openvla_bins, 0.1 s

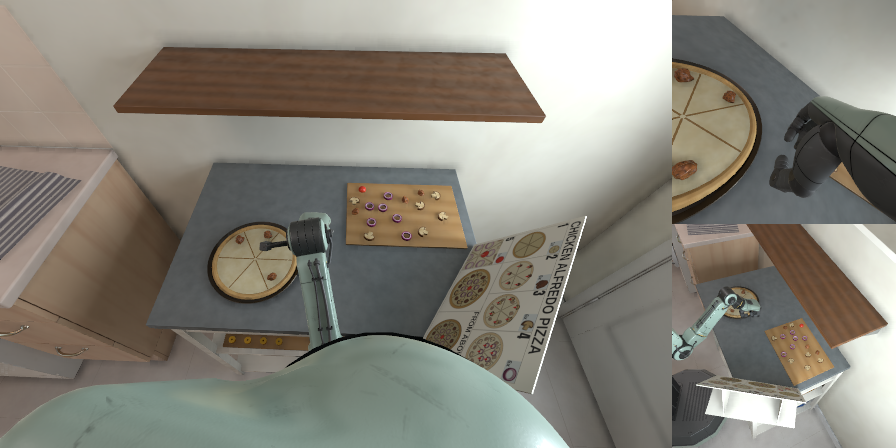R -71 65 837, -1 60 80, 4 -80 60, 15, tips 22 32 129, 23 81 131, 8 52 89, -13 48 79. Base. Head 26 54. Camera 772, 0 -59 -81

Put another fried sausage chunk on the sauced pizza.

144 119 134 128 133 134 33 128 128 128 128 128 128 128 128 128 128 128 128 128 128 128 128 128
